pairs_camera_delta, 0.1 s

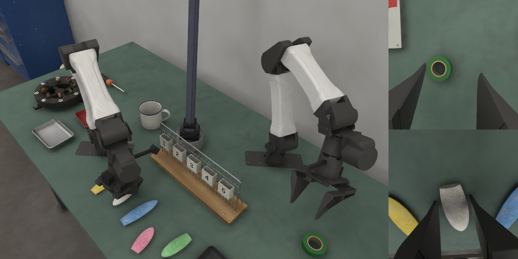R -200 182 934, -11 81 57, 80 41 -43, 46. L 282 197 759, -20 95 26, -52 -32 79, 75. Camera 1633, 1 -73 -68

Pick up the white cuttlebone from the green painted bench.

R: position x=+0 y=+0 z=+0 grip=-3
